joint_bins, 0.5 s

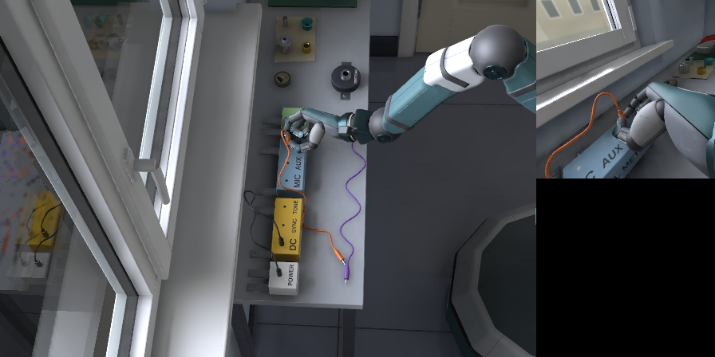R joints 1 40 114 -41 71, 711 24 49, 67 56 -50, 64 -77 1, 0, tips 22 37 106, 19 56 107, 7 45 63. Torso joints 478. Camera 399 1032 1766, 17 -46 -87, -97 -22 -7

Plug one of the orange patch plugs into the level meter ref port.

128 129 128 128 128 0 127 129 125 128 128 129 128 128 128 128
